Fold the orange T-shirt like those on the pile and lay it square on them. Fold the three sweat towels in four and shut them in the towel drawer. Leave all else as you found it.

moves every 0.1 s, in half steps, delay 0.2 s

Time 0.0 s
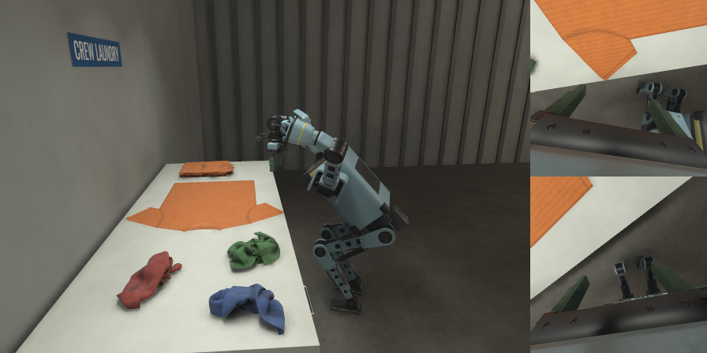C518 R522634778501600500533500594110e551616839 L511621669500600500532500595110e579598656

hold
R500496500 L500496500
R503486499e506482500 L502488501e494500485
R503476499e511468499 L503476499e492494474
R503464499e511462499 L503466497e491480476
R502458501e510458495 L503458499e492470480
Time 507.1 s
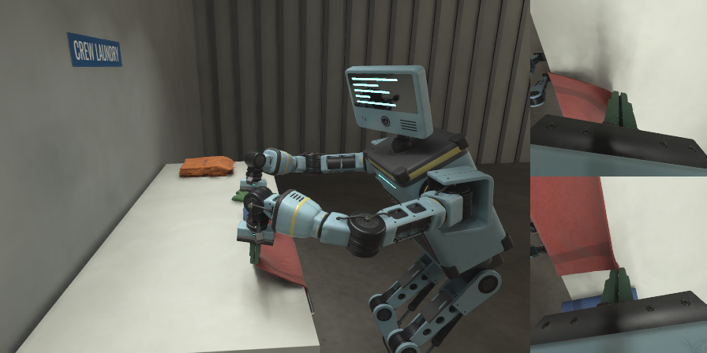C518 R482651608492599489401491494003e552614652 L489650500491599510401490511003e564609464

hold
hold
hold
R492502499499500502500 L494502500501500503500
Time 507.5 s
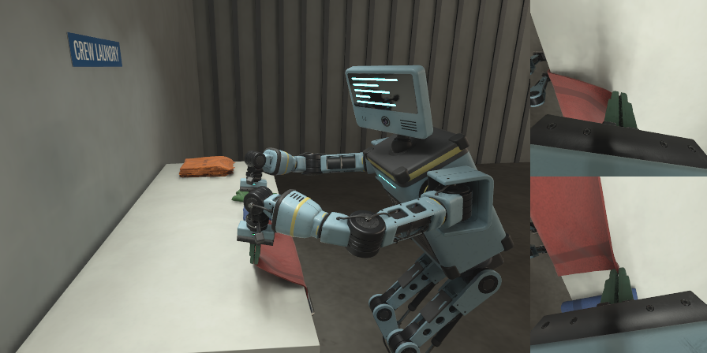C518 R482650608492599489401491494003e552614652 L489650500491599510401490511003e564609464

R484504499500500506500 L484504499501500504500
R475504498499500508500 L475506498499500508500
R469506498499500508500 L471506499499500510500
R467506497499500510500 L469506498499500510500
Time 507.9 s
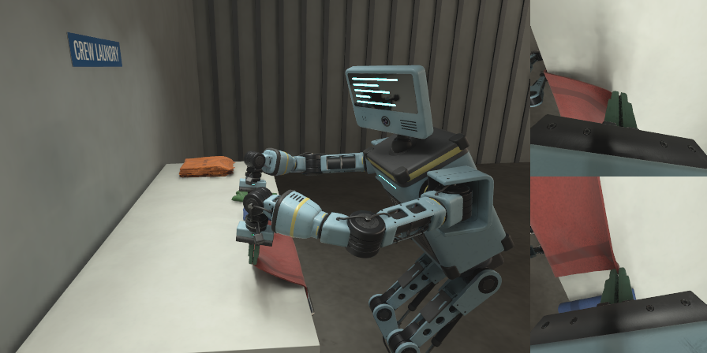C518 R480651608489599489401488494003e551614650 L487651500488599510401487511003e563610465

R467506497500500513500 L467506497499500510500
R469506498501500511500 L467506497499500510500e496492511
R469506498499500510500 L469506498501500511500e495494509
R475504498499500508500 L475504498499500508500
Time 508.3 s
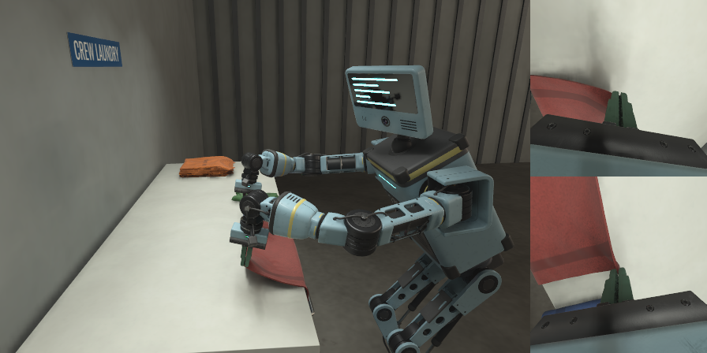C518 R473653608481598489402481494003e550613647 L480653499481598509403480511003e562609468

R484504499500500506500 L484504499500500506500
R492500499
hold
L500500500
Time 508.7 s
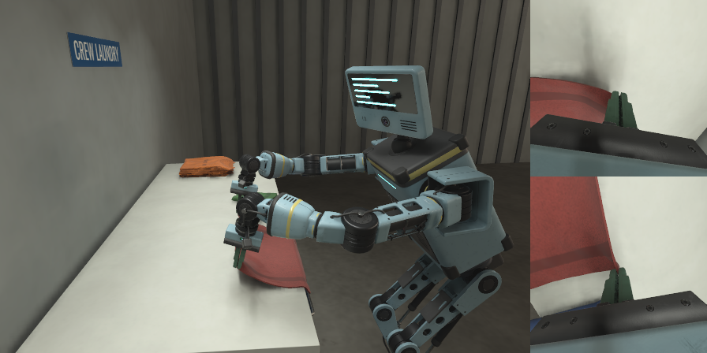C518 R468654607476596488403475494003e550614645 L475654499475596509404475511003e561609469

hold
hold
hold
hold
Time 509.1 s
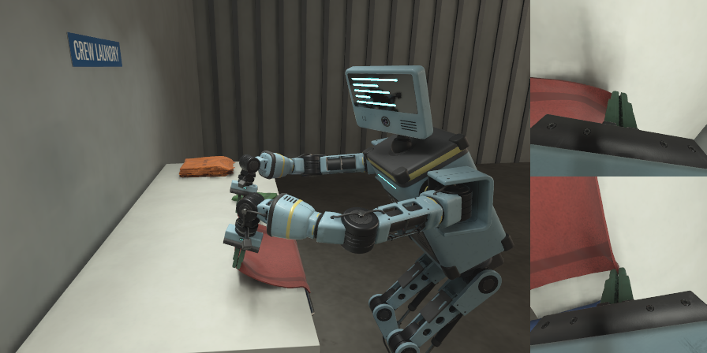C518 R468653607476596488403475494003e550614646 L475654499475596509404474511003e561609469

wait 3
R490504499499500508500 L490502499499500508500
R480506497499500516500 L479504499499500516500
R475506498498500518500 L475506498498500518500
R477502499499500516500e504502512 L477506499499500516500
R487502500499500510500 L487502500501500511500
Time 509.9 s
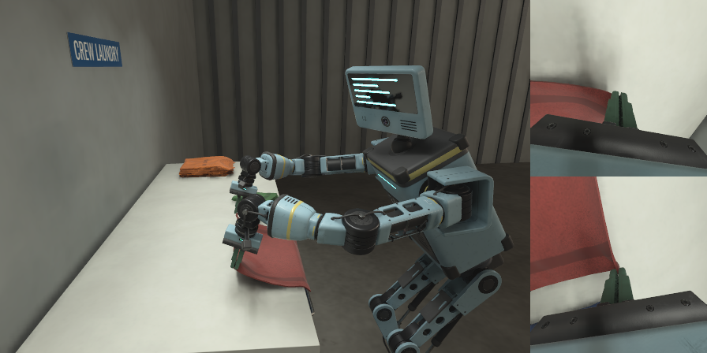C518 R465654607469594488405468494003e551616647 L472654499468594509406467511003e562611468

R496500501
L500500500499500502500
hold
hold
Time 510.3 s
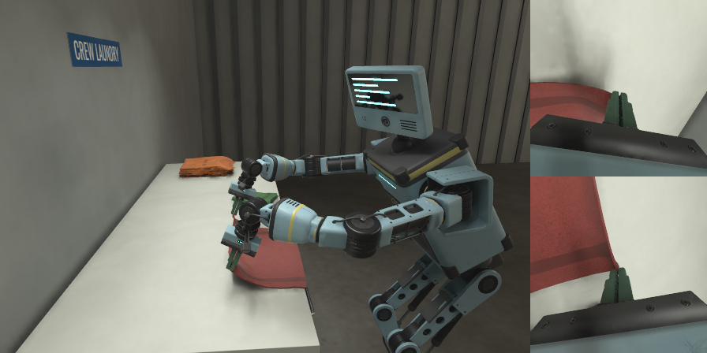C518 R463655607463592487408462494003e551615648 L470655498462592509408461511003e562612467

hold
R508492501 L507494498
R516486501 L517486499
R527478503 L527476501
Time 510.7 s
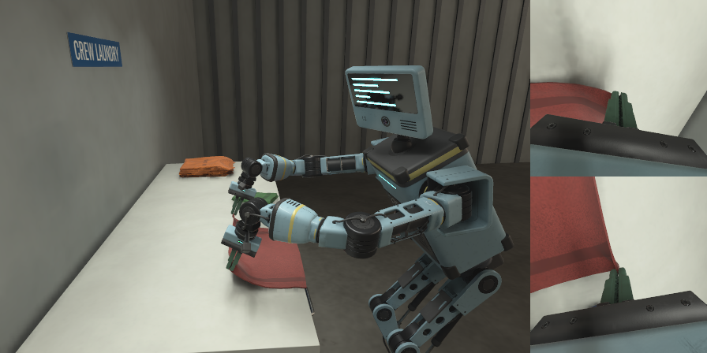C518 R463654607463592487408462494003e551615649 L470654498462592508409461512003e563612466

R535476503 L534474501
R537476504 L535474501
R537478504 L535476501
R537478502499500502500 L537478502502500501500
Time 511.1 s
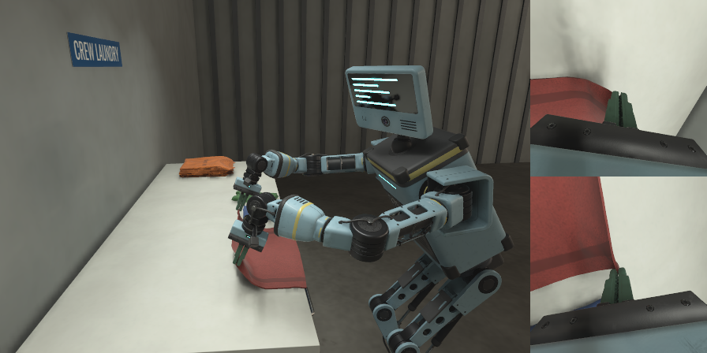C518 R470649608463592488408462494003e553615656 L477649499462592508409461512003e566611460

R539480503 L539480503501500503500
R541482503499500502500 L539482503499500504500
R541484503499500504500 L539484503499500504500e521492469
R541492503500500506500 L539492503501500504500
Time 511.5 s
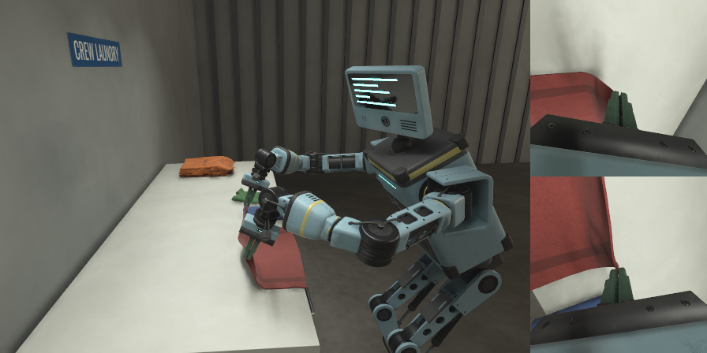C518 R479644608461591487408460494003e557616663 L486644499460591508409459511003e570610453

R540502501500500506500 L539502503500500506500
R538512500499500508500 L537514502499500508500
R535520501499500510500 L535520503501500511500
R533526503499500510500 L535524503501500511500
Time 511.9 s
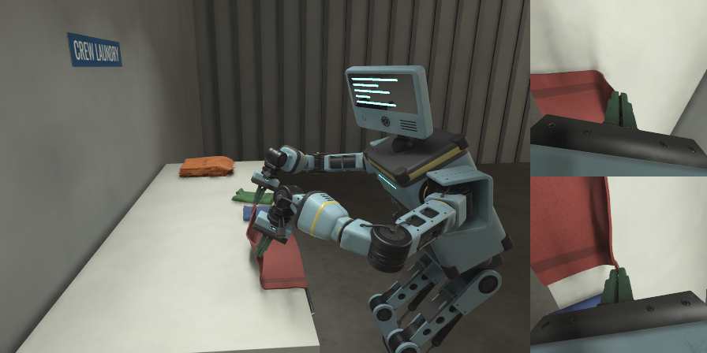C518 R488644609456589487411455494003e561618670 L494645500455589507412455511003e576611446

R533526503499498508500 L533526503499502510500
R534524501499498510500e526510530 L534524501499502510500
R534524501499500510500 L533524503501500511500
R534524501499500510500 L533524503500500513500
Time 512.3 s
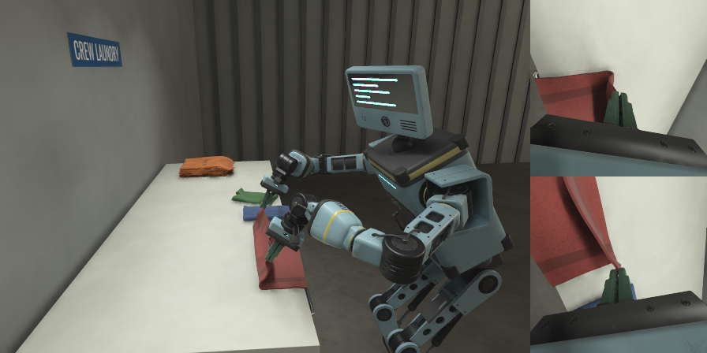C518 R495650609449585487415448494003e567622677 L502650500448585507416448512003e582615440

R533526503498500512500 L533526503500500513500
R533526503498500512500 L534526501500500513500e527510482
R533526503499500510500 L531526502498500512500e525508483
R534524501499500510500 L531524502499500510500
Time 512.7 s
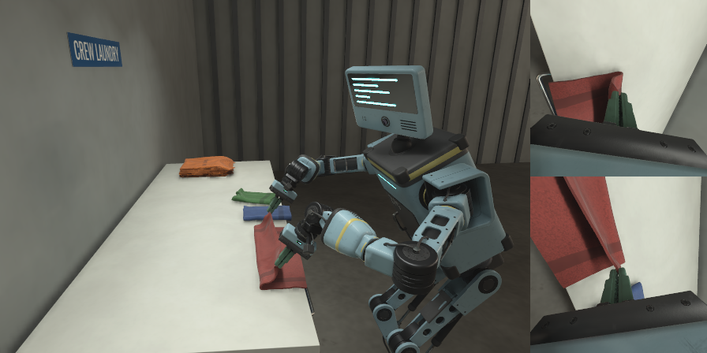C518 R502656610441580486420440495003e573625682 L509656501440580507421440512003e588618435

R533526503498500512500 L533526503501500511500
R533526503500500513500 L534526501500500513500
R533526503500500513500 L534526501498500512500
R534524501498500512500 L533524503498500512500
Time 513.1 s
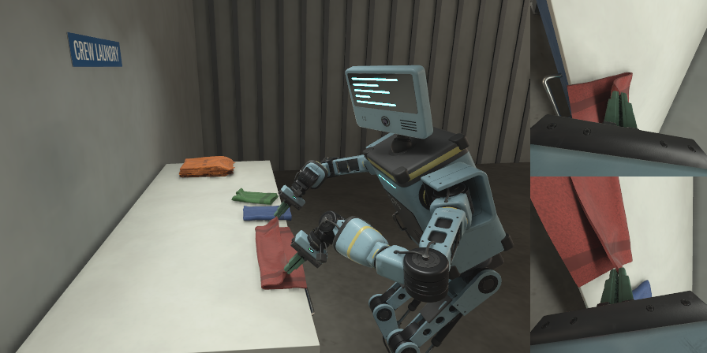C518 R509661610434574486426433495003e579628687 L517661501433574506427433512003e594622432

R533524503498500512500 L531524502500500513500
R533524503498500512500 L533526503500500513500
R531524502499500510500 L533524503500500513500
R525518500499500508500 L525518500499500508500
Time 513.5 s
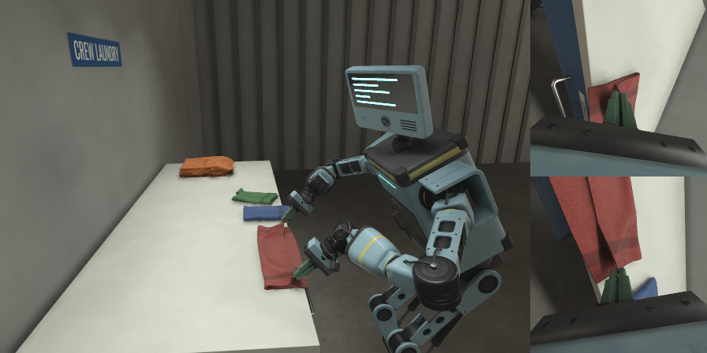C518 R517667611428567485432426496003e586632690 L524667502427568506433427513003e600626430

R519512500500500506500 L516512501500500506500
R508506501 L508506501
hold
L500500500
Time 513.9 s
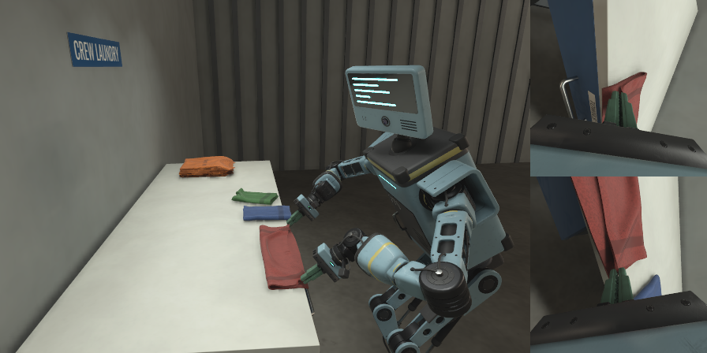C518 R521670611425564485436423496003e589634691 L528670502423564506437423513003e603628429

Le496494499
hold
hold
hold
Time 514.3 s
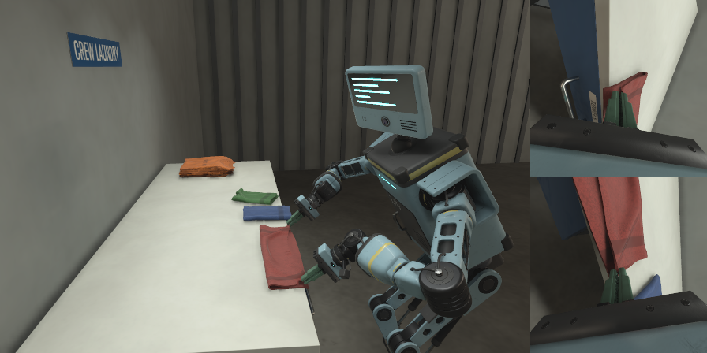C518 R521670611425564485436423496003e589634691 L528670502423564506437423513003e603628429

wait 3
R502498501 L503498499
R502494501 L503494499
R503492503 L503492499
R502494505 L502492501
R502494505 L502492501
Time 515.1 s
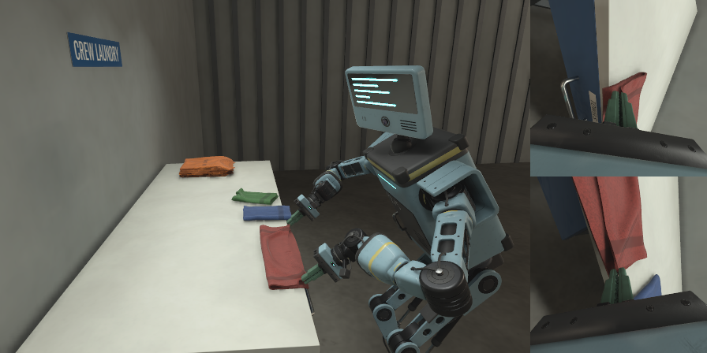C518 R521669611425564485436423496003e589634692 L528669502423564506437423513003e603627429

R503494503 L503494499
R502494505 L503494499
R502494505 L503494499
R502494505 L503494499
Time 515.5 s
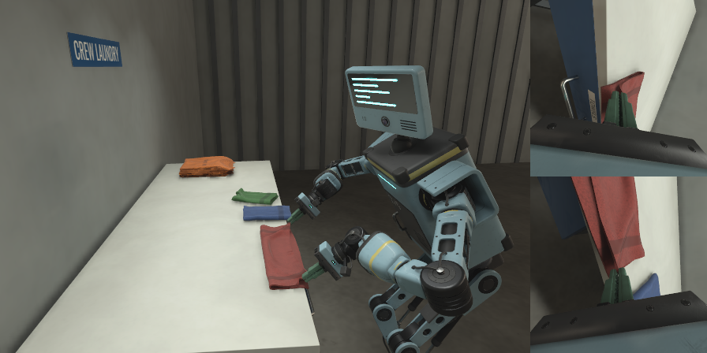C518 R522667612425564485436423496003e590632693 L529668501423564506437423513003e603627428

R501496504 L502496501
R501498504 L502498501
L500498500
hold
